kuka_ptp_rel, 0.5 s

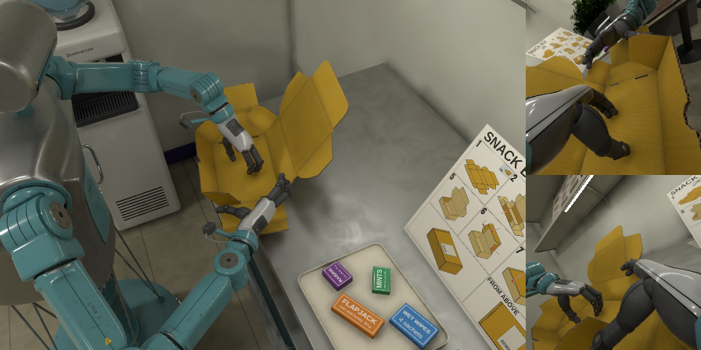R joints 29 55 -38 111 141 -14 -16, 499 -125 919, 2 98 -22, 98 3 22, 96, tips 15 -37 107, 21 130 107, 3 129 108. L joints 70 25 -62 101 60 -70 6, 517 14 867, 1 0 -100, -51 86 -1, 55, tips 10 -7 124, 20 -75 125, 4 -79 124. Torso joints 228. Base. Camera 357 -879 1788, 16 66 -73, 94 -32 -8

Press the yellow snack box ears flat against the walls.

R: PTP_REL {A1 19.83, A2 10.20, A3 -13.49, A4 -3.23, A5 0.30, A6 -8.43, A7 20.55}
R: SET_middle({middle_x 0.9, middle_y 0.9, middle_z 0.2})
L: PTP_REL {A1 -0.05, A2 -0.75, A3 -0.24, A4 0.46, A5 -2.53, A6 -0.73, A7 3.60}
L: GRIP(51.7)
L: SET_thumb({thumb_x 0.0, thumb_y 5.2, thumb_z 0.2})
L: SET_index({index_x 1.1, index_y -3.3, index_z 0.3})
L: SET_middle({middle_x 0.0, middle_y -1.7, middle_z 0.2})
SET_base({forward 0.1, left 0.3, turn_left 0.06})
